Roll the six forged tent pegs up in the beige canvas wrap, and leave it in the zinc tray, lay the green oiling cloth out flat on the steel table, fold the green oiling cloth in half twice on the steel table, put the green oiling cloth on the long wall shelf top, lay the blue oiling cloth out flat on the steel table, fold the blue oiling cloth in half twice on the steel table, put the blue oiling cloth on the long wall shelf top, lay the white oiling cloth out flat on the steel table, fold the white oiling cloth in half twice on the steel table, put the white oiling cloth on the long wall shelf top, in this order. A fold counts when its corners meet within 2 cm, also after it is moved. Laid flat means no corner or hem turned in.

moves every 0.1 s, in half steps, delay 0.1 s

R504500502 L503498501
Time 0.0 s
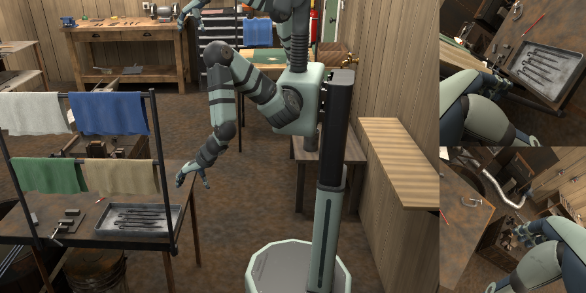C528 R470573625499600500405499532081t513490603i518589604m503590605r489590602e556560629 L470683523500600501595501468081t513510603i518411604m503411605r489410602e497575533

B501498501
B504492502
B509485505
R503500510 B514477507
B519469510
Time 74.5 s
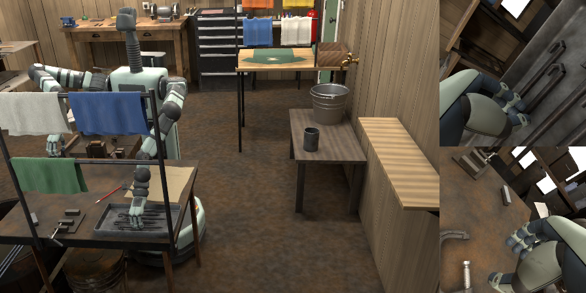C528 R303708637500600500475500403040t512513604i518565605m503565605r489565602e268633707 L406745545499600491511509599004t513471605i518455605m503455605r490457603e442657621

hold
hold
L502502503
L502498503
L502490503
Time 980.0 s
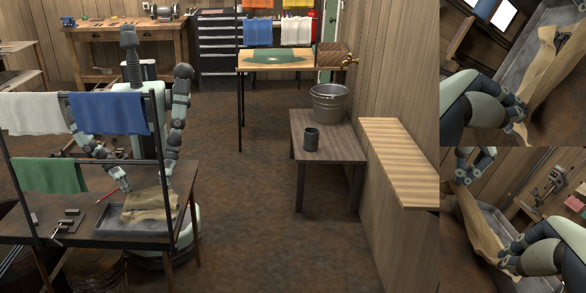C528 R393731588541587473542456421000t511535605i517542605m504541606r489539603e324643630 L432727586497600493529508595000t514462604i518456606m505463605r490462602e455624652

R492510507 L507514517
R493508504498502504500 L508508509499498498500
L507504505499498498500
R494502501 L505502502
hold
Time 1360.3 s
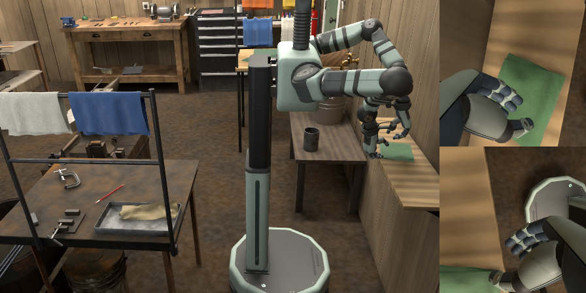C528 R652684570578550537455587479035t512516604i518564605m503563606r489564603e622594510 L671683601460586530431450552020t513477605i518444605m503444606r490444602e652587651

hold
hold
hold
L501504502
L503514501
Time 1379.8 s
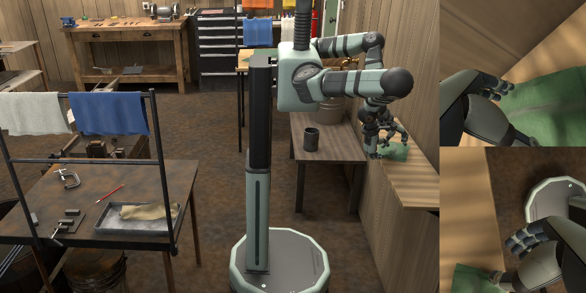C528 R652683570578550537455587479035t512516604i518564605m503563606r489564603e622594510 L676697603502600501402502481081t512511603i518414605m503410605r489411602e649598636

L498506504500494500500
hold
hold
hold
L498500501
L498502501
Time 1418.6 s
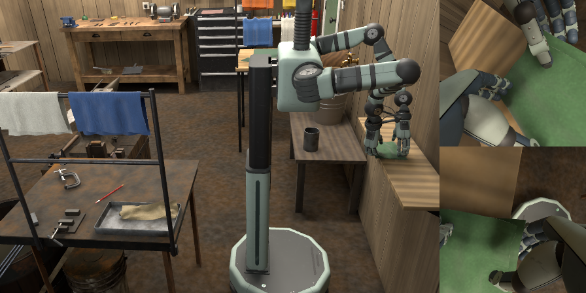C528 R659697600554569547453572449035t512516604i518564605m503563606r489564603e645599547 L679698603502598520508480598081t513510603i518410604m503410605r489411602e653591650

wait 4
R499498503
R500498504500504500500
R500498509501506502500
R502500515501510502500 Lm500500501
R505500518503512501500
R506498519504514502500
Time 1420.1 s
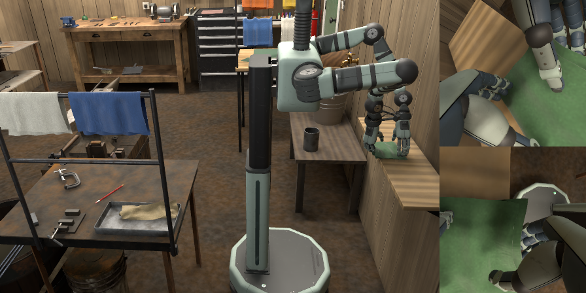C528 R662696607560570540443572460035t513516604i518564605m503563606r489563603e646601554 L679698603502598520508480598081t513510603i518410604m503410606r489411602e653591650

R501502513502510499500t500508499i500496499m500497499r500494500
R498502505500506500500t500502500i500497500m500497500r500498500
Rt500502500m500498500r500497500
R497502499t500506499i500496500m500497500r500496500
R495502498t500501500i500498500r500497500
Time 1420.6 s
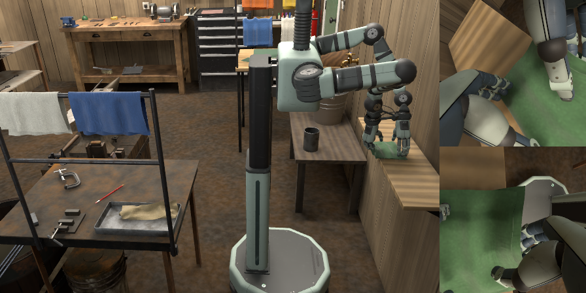C528 R662697610562569536440572465026t513521604i518559605m503559605r489558603e646602557 L679698603502598520508480598081t513510603i518410604m503410605r489411602e653591650

R494502497t500502500i500496500m500495500r500498500
R494502497t500501500i500498500m500499500r500497500
R494504497t501508498i500495499m500498499r500496500
R495502498t500500501i500498500m500497500
R495502498t500501501i500496500m500495500r500497500
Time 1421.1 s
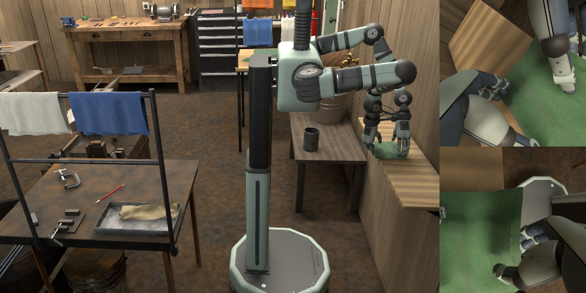C528 R661698609562570536440572465014t513527603i518554605m503555605r489552603e647602556 L679698603502598520508480598081t513510603i518410604m503410605r489411602e653591650

R495502498t499501501r500496500
Rt500504500i500496500m500495500
R496500498t500505500i500496500m500495500r500496499
R496500498t500504500i500496500m500495500r500494500
R496502500t500504500i500495500m500495500r500494500
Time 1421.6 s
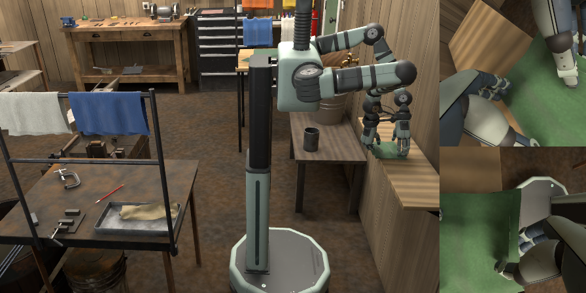C528 R660699609562569536440572465007t513529604i518549605m503548605r489548602e647603556 L679698603502598520508480598081t513510603i518410604m503410605r489411602e653591650

Rt500505500i500495500m500495500r500494500
Rt500505500i500495500m500495500r500494499
Rt500506500i500494499m500494500
Rt500505499i500493498
Rt500508498i499496499m501496498
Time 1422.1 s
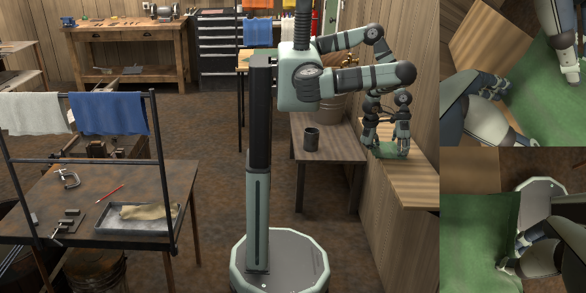C528 R660699609562570536440572465000t513531606i518545606m503543607r489539602e647603556 L679698603502598520508480598081t513510603i518410604m503410605r489411602e653591650

Rt501516495i499492497m501494496
Rt502522492i498488495m501492495
Rt502524491i498487495
hold
hold
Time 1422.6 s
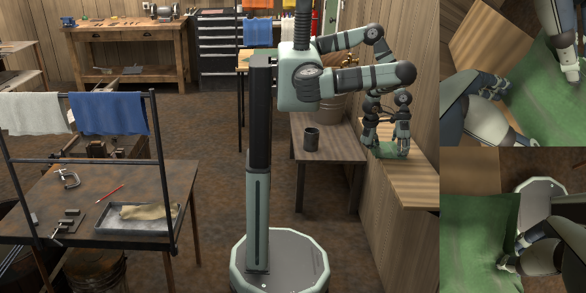C528 R660699609562569536440572465000t512534606i516544606m502542606r489538602e647603556 L679698603502598520508480598081t513510603i518410604m503410605r489411602e653591650

Lm500500501
hold
hold
hold
hold
hold
hold
hold
hold
hold
hold
Lm499501500
hold
hold
Lm500501500
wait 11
R499496498
R499494498
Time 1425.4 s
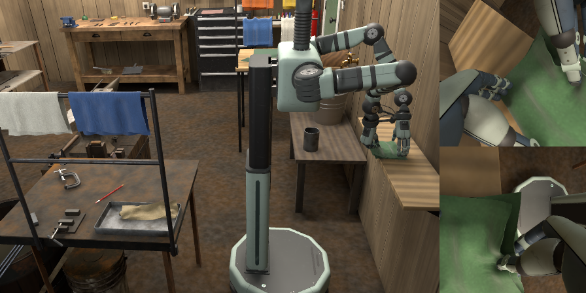C528 R660699609562570536440572465000t512533606i515544606m502542606r489538602e647603556 L679698603502598520508480598081t513510603i518410604m503410605r489411602e653591650

R498490501499500503500
R499486503498500504500
R502482503498500504500 Lm500500501
R503482505498500504500
R504484507498500504500
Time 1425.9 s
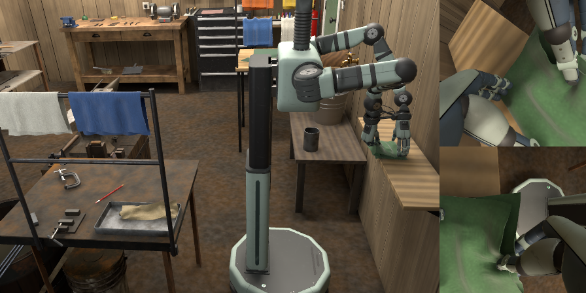C528 R661696609560572535438570464000t512533606i515544606m502542606r489538602e646601556 L679698603502598520508480598081t513510603i518410604m503410605r489411602e653591650

R503484510498500504500
R504486511498500504500
R504490511
R503494510498500501500
R501496506
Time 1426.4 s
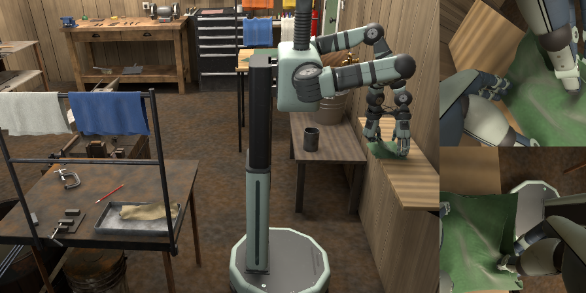C528 R662693611558574533436567463000t512533606i515544606m502542606r489538602e646598559 L679698603502598520508480598081t513510603i517411604m503410605r489411602e653591650

R500496504 Lm500501500
hold
hold
hold
hold
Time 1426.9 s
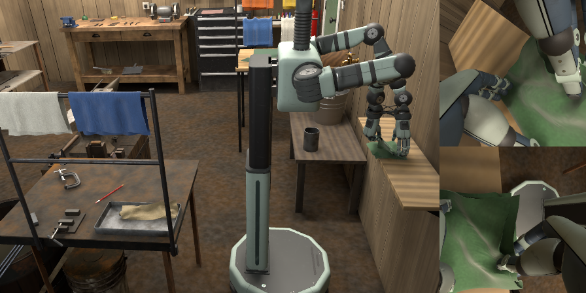C528 R662692612558574533436567463000t512533606i515544606m502542606r489538602e646598560 L679698603502598520508480598081t513510603i517411604m504410605r489411602e653591650

hold
hold
hold
hold
Li501499499
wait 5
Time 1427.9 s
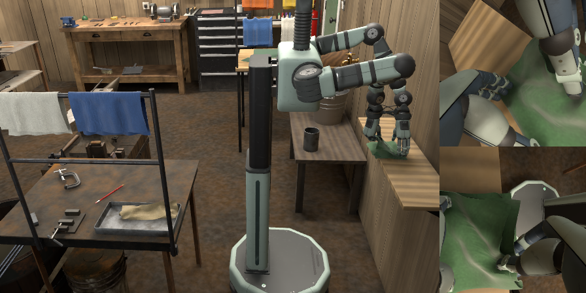C528 R662692612558574533436567463000t512533606i515544606m502542606r489538602e646598560 L679698603502598520508480598081t513510603i518411604m504411605r489411602e653591650

Li500501500
Li500502501m499500501
Li500504501
Li500505501
Li500505501
Li500504501
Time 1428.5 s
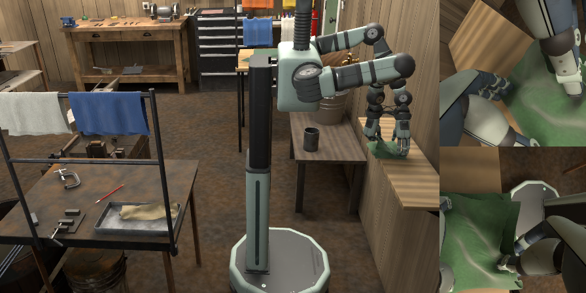C528 R662692612558574533436567463000t512533606i515544606m502542606r489538602e646598560 L679698603502598520508480598081t513510603i518415605m503411606r489411602e653591650

Li500505502m499499500
hold
Li500504501
hold
Li500501500m499499499
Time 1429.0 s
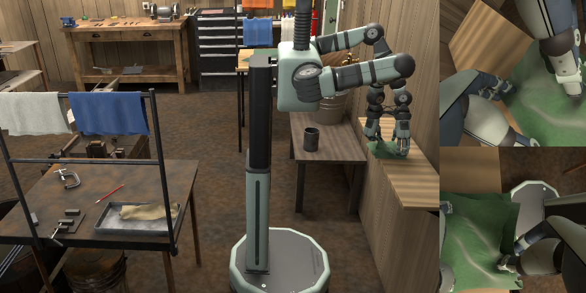C528 R662692612558574533436567463000t512533606i515544606m502542606r489538602e646598560 L679698603502598520508480598081t513510603i517422607m503411605r489411602e653591650

Li500496499
Li500491498
Li500490497m500499500
Li500491497
Li500493497m500500501
hold
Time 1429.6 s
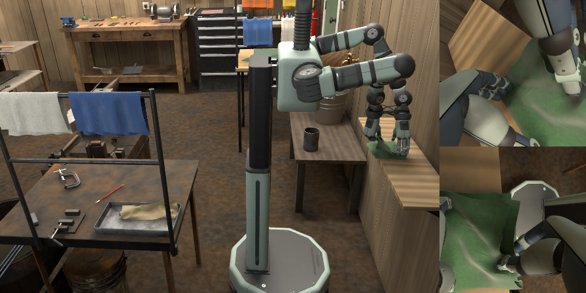C528 R662692612558574533436567463000t512533606i515544606m502542606r489538602e646598560 L679698603502598520508480598081t513510603i517413604m503410605r489411602e653591650

Li500499500
Li500502501
Li500505502
Li500506502
Li501506502
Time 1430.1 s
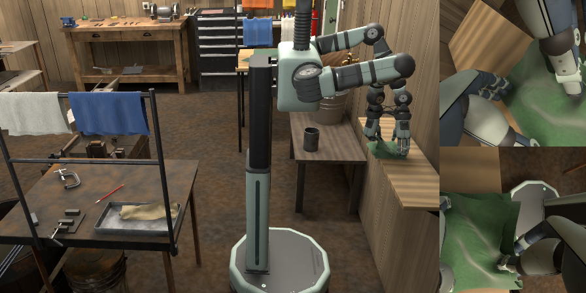C528 R662692612558574533436567463000t512533606i515544606m502542606r489538602e646598560 L679698603502598520508480598081t513510603i517414604m503410605r489411602e653591650

Li501505501
Li500505501
Li500504501
Li500503501
hold
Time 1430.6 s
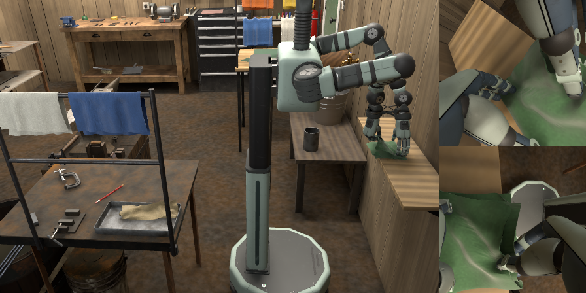C528 R662692612558574533436567463000t512533606i515544606m502542606r489538602e646598560 L679698603502598520508480598081t513510603i518420606m503411605r489411602e653591650

Lm499499500
hold
hold
Li500499500
hold
hold
Li500499499
Li500498499
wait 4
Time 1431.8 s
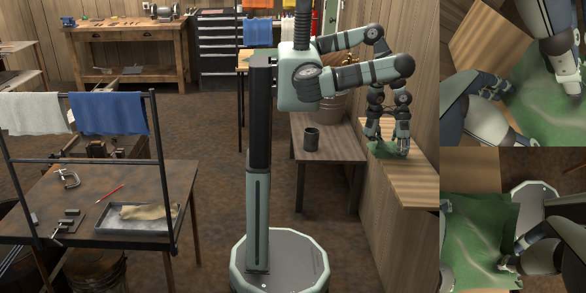C528 R662692612558574533436567463000t512533606i515544606m502542606r489538602e646598560 L679698603502598520508480598081t513510603i517420606m503410605r489411602e653591650

hold
Li499500500
hold
Li500501500
Li500500501
Li501493499
Li501492498
Li501492497
Li501493498m500499501
hold
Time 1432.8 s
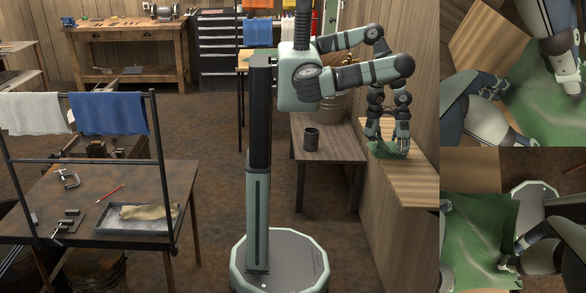C528 R662692612558574533436567463000t512533606i515544606m502542606r489538602e646598560 L679698603502598520508480598081t513510603i517413604m503410605r489411602e653591650

Li501496498
Li500498499
Li500499499
hold
Li500501500m500500499
Li500503501
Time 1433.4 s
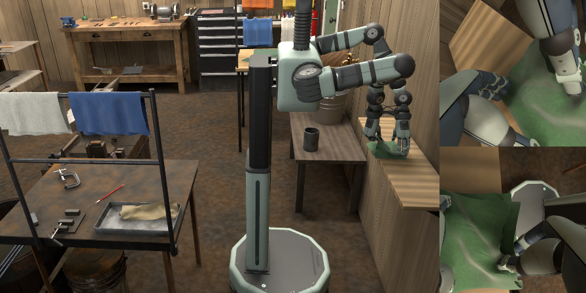C528 R662692612558574533436567463000t512533606i515544606m502542606r489538602e646598560 L679698603502598520508480598081t513511603i518409603m504410605r489411602e653591650

hold
Li500502501m499499500
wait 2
Li500503501
Li500504501
Li500505501m500499501
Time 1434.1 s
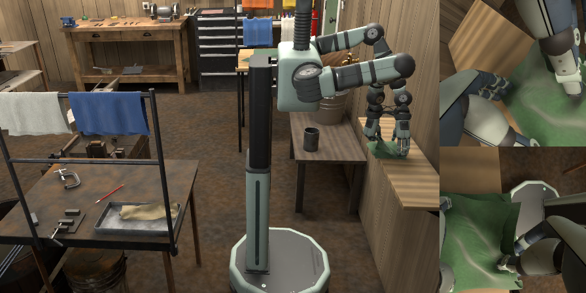C528 R662692612558574533436567463000t512533606i515544606m502542606r489538602e646598560 L679698603502598520508480598081t513510603i518413604m503410605r489411602e653591650

Li500505501
Li500505501
Li500504501
Li500504501m499499500
Li500504501
Li500495500
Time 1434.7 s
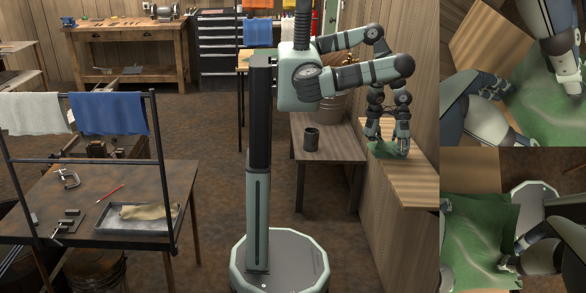C528 R662692612558574533436567463000t512533606i515544606m502542606r489538602e646598560 L679698603502598520508480598081t513510603i517420606m503410606r489411602e653591650

Li500491499
Li500491498
Li500494498
Li500495498
hold
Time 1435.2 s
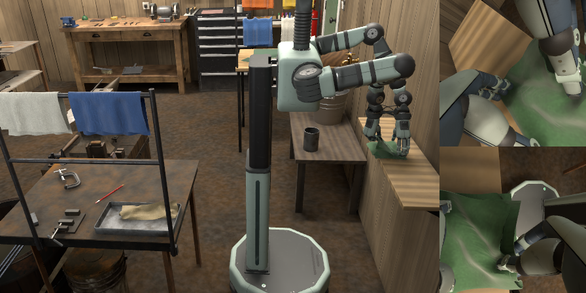C528 R662692612558574533436567463000t512533606i515544606m502542606r489538602e646598560 L679698603502598520508480598081t513510603i517411604m503410605r489411602e653591650

hold
Li501497499
hold
hold
hold
Li501500500
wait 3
Li500501500
hold
hold
Lm500500499
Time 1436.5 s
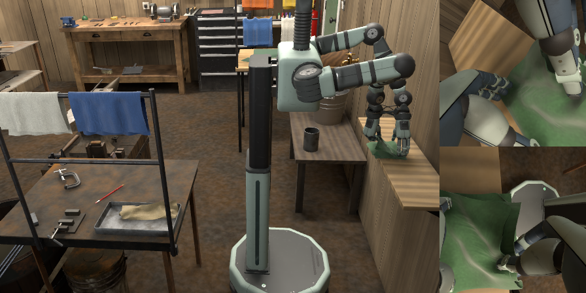C528 R662692612558574533436567463000t512533606i515544606m502542606r489538602e646598560 L679698603502598520508480598081t513511603i518410604m503411605r489411602e653591650

Li500501500
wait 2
Li500501500
Li500503501m500499501
Li500505501
Li500506502
Li500506502
Li499506502
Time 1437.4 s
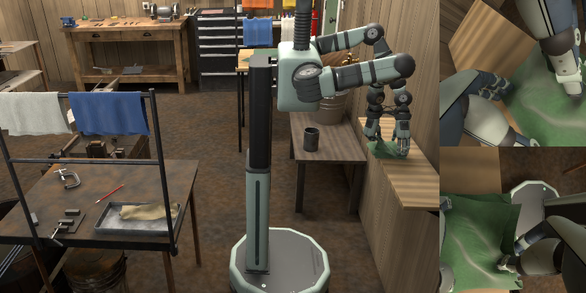C528 R662692612558574533436567463000t512533606i515544606m502542606r489538602e646598560 L679698603502598520508480598081t513510603i518416605m504411605r489411602e653591650

Li499505501
Li500505501
Lm499499501
hold
hold
Li500492499
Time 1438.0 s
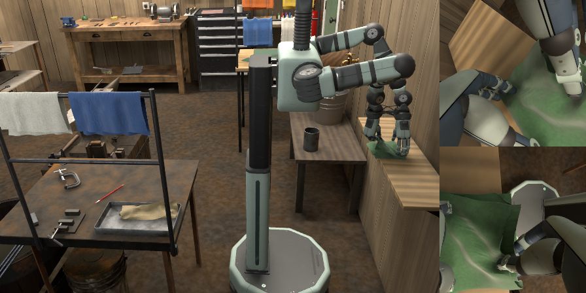C528 R662692612558574533436567463000t512533606i515544606m502542606r489538602e646598560 L679698603502598520508480598081t513510603i517422607m503411606r489411602e653591650

Li500489498
Lm499499499
Li500494498
hold
Li501496498m500499500
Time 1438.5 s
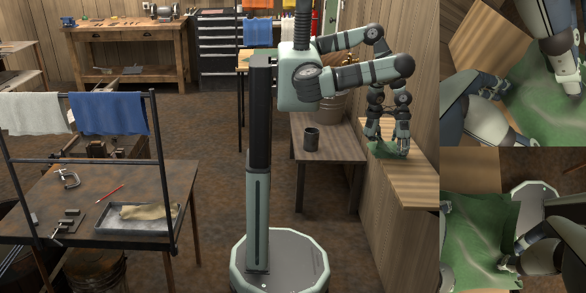C528 R662692612558574533436567463000t512533606i515544606m502542606r489538602e646598560 L679698603502598520508480598081t513510603i517411604m503410605r489411602e653591650

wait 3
Lm499499501
hold
R497498499
R499496498
R501494497 Li501496498
R502490495 Lm499499500
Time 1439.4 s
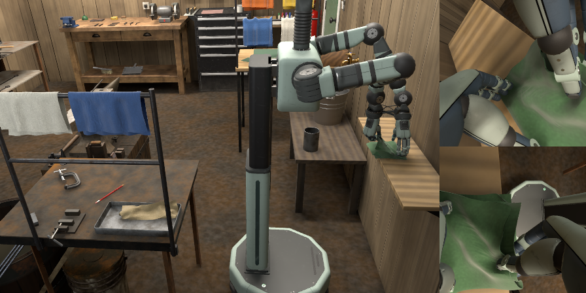C528 R663692612558574533436567463000t512533606i515544606m502542606r489538602e646597559 L679698603502598520508480598081t513510603i518412604m504410606r489411602e653591650

R503486494
R507484492e499498489
R508484493
R509484492 Li500495498
R509484492
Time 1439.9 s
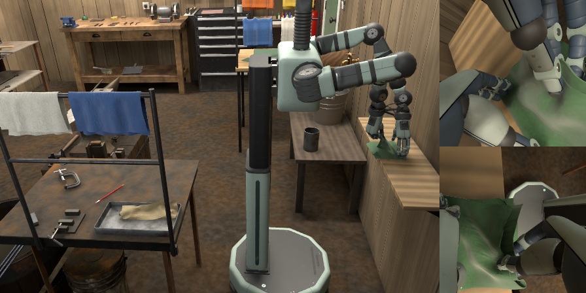C528 R664688610558574533436567463000t512533606i515544606m502542606r489538602e645596557 L679698603502598520508480598081t513510603i518411604m503410606r489411602e653591650

R509486495
R507490496
R505494497 Li501498499m499499499
R502496499 Li501499499
Li501499500
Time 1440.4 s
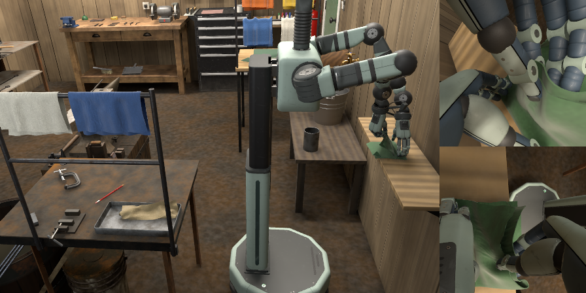C528 R667686609558574533436567463000t512533606i515544606m502542606r489538602e645594556 L679698603502598520508480598081t513511603i518409604m503410605r489411602e653591650

Lm499499500
Li501499499
Li501500500
Li500501500
Li500502501m499499501
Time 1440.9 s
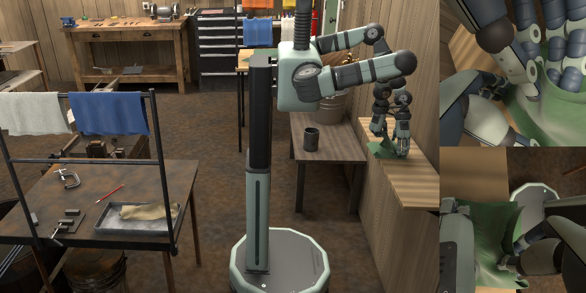C528 R667686609558574533436567463000t512533606i515544606m502542606r489538602e645594556 L679698603502598520508480598081t513511603i518409603m503410605r489411602e653591650

hold
hold
Li501502501
hold
hold
Li500502501
Lm500499500
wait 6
Lm499498499
hold
hold
hold
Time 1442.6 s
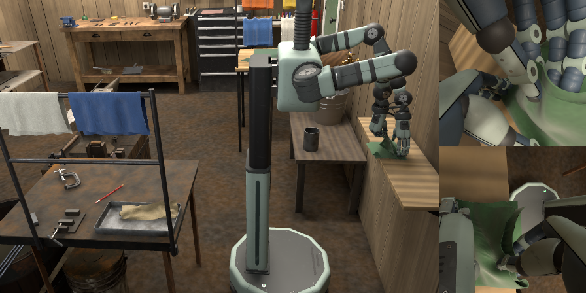C528 R667686609558574533436567463000t512533606i515544606m502542606r489538602e645594556 L679698603502598520508480598081t513510603i518411604m503410605r489411602e653591650

hold
Li501501500
Lm500499500
hold
Lm499499501
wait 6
Li500502500
Li500503501m500498500
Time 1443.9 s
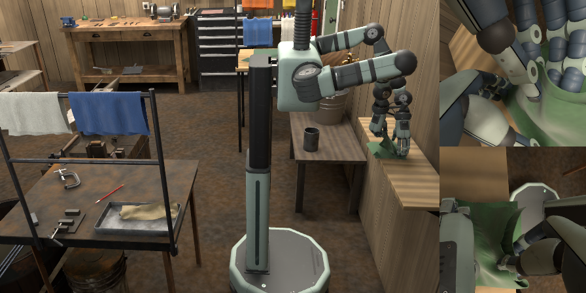C528 R667686609558574533436567463000t512533606i515544606m502542606r489538602e645594556 L679698603502598520508480598081t513510603i518411604m503411606r489411602e653591650

Li500504501
Li500505501
Li500505501
Li500505501m499498499
Li500505501
Li500505501
Li500505502
Li500506502
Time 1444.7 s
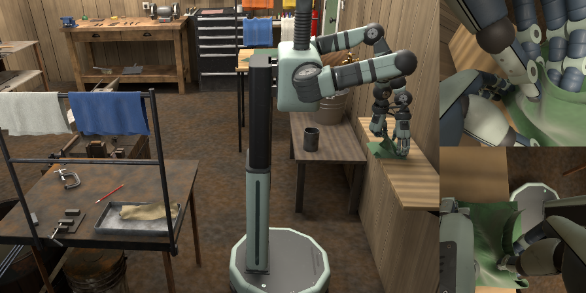C528 R667686609558574533436567463000t512533606i515544606m502542606r489538602e645594556 L679698603502598520508480598081t513510603i518418605m503411605r489411602e653591650

hold
hold
Li500503500
Li500502500m500498500
Li500501500
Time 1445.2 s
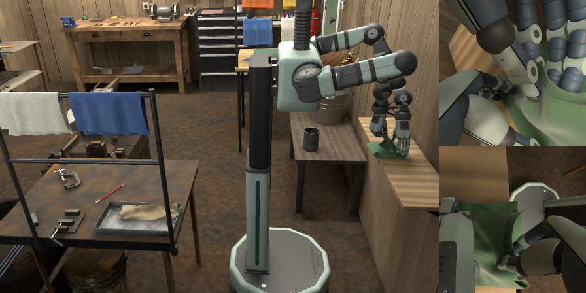C528 R667686609558574533436567463000t512533606i515544606m502542606r489538602e645594556 L679698603502598520508480598081t513510603i517421607m503411605r489411602e653591650

hold
Li500501500
Li500501500
Li500501500
Li501500500
hold
Lm500498501
Li500501500
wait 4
Lm499498499
hold
Li500502500
Li500502501
L498498501
R500500500 L498490501
L499476503m500498500
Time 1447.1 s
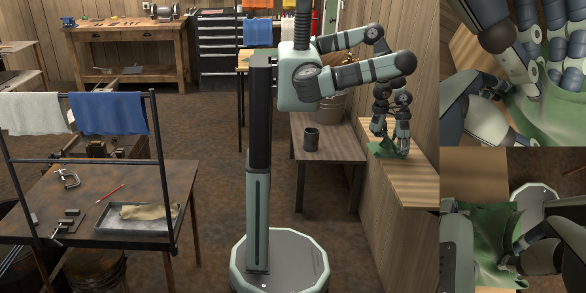C528 R667686609558574533436567463000t512533606i515544606m502542606r489538602e645594556 L679698603502598520508480598081t513510603i517421607m503409605r489411602e653590650

R499502498 L500464504t500497501i499500500m500503500r500503500
L499458510500500500500t500500501i500492498m501502500r501500500
R498502501 L499458514498500501500t500498501m501504500r500502500
L501464522494500501500r500501500
L501472534489500501500t500501500i500501500m500501500
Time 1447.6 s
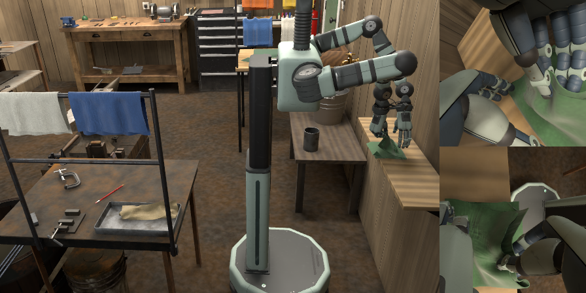C528 R667686609558574533436567462000t512533606i515544606m502542606r489538602e645594556 L679688606502598519508481598081t513509604i517414605m504413605r489413602e651582654

R500498500 L502478547487498501500t500498500m500504500r500503500
L502480556487498501500t500497501m500501501r500505500
L500482562487500501500t500488503i500506502m500503501r500505500e503496570
L500484564487500501500t500499501i500502500m500503500r500501500
L500488560487498501500t500499499i500503499r500503500
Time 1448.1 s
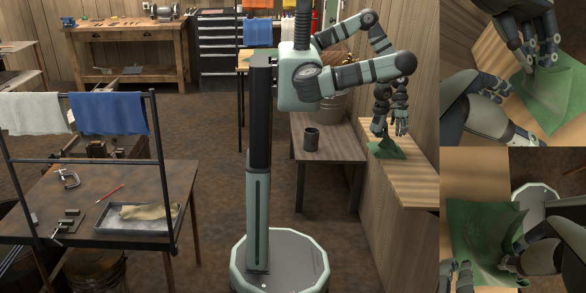C528 R667686609558574533436567462000t512533606i515544606m502542606r489538602e645594556 L680683621501600506507494600072t513502606i517420607m504416606r490418602e651579671

L498494557487498501500t500500499i500500499m500504500r500505500
R499498498501500502500 L493498552484494500500t500498499i500502499m500505500r500505500
R499498498499500503500 L486500552481488499500t500496500i500504500r500504500
R502496499 L476502551479486500500t500495500i500504500m500504500r500503500
R504494500498500501500 L464504550479486500500t500495500i500504500m500505500r500503500
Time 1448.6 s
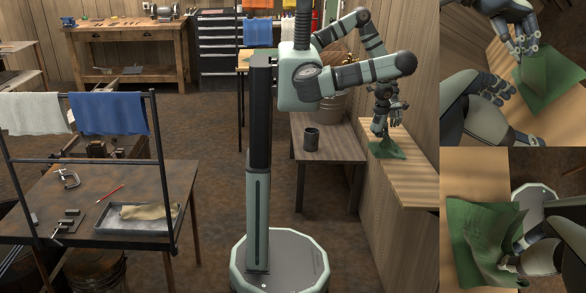C528 R668686609557575533435566462000t512533606i515544606m502542606r489538602e645594556 L678682635501599490500510599064t513499605i517424605m504422605r490424602e649580689

R506492499499500503500 L456506548478484498500t500495500i500504500m500505500r500503500
R505492497499500503500 L451508544478484498500t500498500i500501500m500501500r500503500
R507492496499500503500 L451508532478486498500t500489500i500506500m500503500r500503500
R507492496 L455510521478486498500t500498500i501502500
R510492497498500504500 L452514509480484497500t500497500i500502500m500502500
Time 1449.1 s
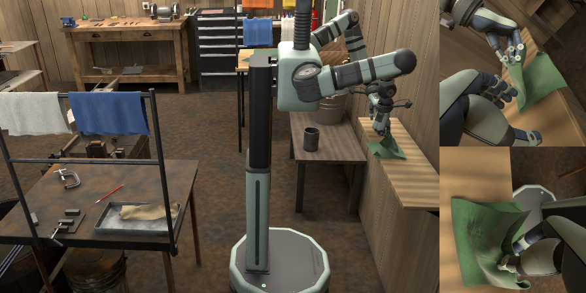C528 R670684609555577532434564462000t512533606i515544606m502542606r489538602e645593556 L668684644505596472487528595051t513491605i517429605m504427606r490428602e644585704

R510492497 L448518497482484496500t500502500m500502500
R510492497498500504500 L446522487481484495500t500501500
R510490497 L445526480480484493500
R510490497498500504500 L447528475480484493500
R509490495 L451530470481484495500
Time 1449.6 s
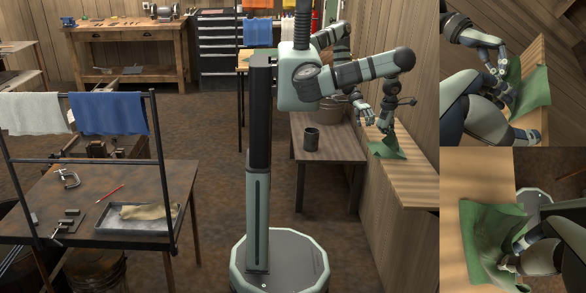C528 R673682608553579531432561460000t512533606i515544606m502542606r489538602e645592558 L655690642514589456475546585050t513492605i517430605m504430606r490429602e640599716

R509492495498500504500 L460528465481484495500
R505494497 L468526463483484494500
L480522461485486494500
R499498498 L489518460491490496500
L493516456494494497500
